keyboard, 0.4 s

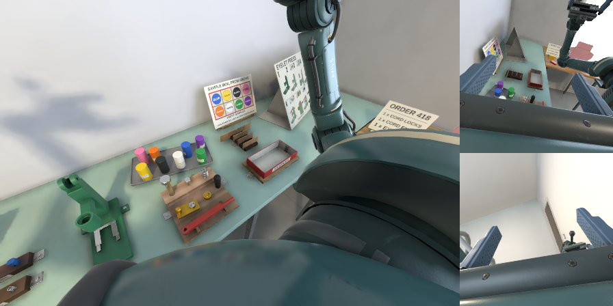R -26 -107 282, -76 -57 -32, -48 16 86, 110. L -399 36 210, 82 7 57, 58 -7 -82, 110. Base. Head -36 45. Camera 517, 0 70 71, 100 0 0

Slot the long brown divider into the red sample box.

R> a41 r18 w90 k24 e3 j5
